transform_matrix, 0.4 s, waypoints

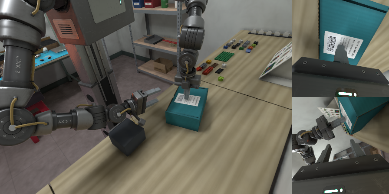R 362 -85 155, 45 89 -12, -24 -1 -97, 60. L 472 20 99, 0 0 -100, 100 4 0, 0. Base. Camera 633 -569 596, -44 65 -62, 87 48 -12
right matrix: 0.861 -0.242 0.448 0.362 -0.463 -0.010 0.886 -0.085 -0.210 -0.970 -0.120 0.155; gripper: 0.060
left matrix: -0.041 0.999 0.001 0.472 0.999 0.041 0.000 0.020 0.000 0.001 -1.000 0.099; gripper: 0.000
base: 0.000 0.000 0.000

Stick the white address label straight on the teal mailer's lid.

right matrix: 0.861 -0.241 0.448 0.361 -0.463 -0.010 0.886 -0.085 -0.209 -0.970 -0.120 0.155
left matrix: -0.042 0.999 0.000 0.445 0.999 0.042 0.000 0.020 0.000 0.000 -1.000 0.090
